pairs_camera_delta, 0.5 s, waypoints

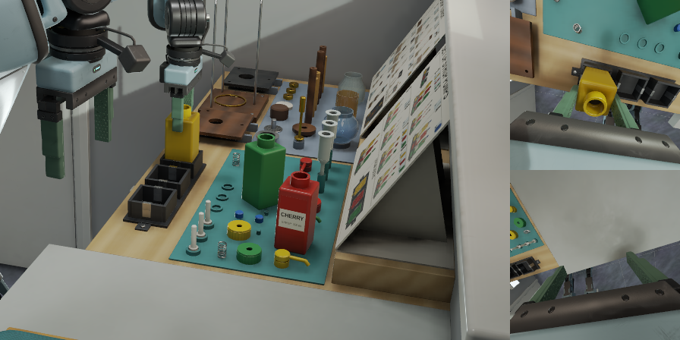R -214 -26 977, -7 90 42, -30 39 -87, 110. L -146 -101 1603, -7 90 43, -20 41 -89, 57. Base. Camera 717, 6 -90 -43

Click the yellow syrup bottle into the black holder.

R: position x=+1 y=+0 z=+0 rotation rx=+0.0 ry=+0.0 rz=+0.1 | L: position x=+0 y=+6 z=+3 grip=-10 | base forward=+0 left=+0 turn_left=+0.0
